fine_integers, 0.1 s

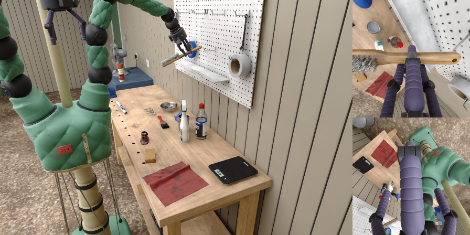R 415 62 733, 0 0 -100, 0 -100 0, 102. L -53 711 565, 0 50 -87, 0 87 50, 30. Camera 1256 78 832, -83 35 -43, 40 92 -3
41485,6229,73325,31398,0,-32,10194,-5276,71050,56473,-26,-30301,-8130,2967

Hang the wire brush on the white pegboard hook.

41502,6244,73327,31407,0,-18,10197,-4837,71551,56800,-39,-30293,-8113,0
